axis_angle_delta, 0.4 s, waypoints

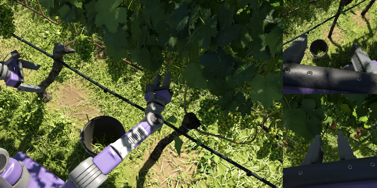R 638 -261 1155, 94 34 -9, 33 -78 54, 33. L 351 138 1161, 58 -47 -67, -66 -75 -6, 94. Camera -66 -583 2270, 45 27 -85, 55 -84 3

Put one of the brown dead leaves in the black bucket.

right position: 9.4 2.4 -0.2; rotation: -0.28 -0.90 -0.33 4.1
left position: 0.0 0.0 0.0
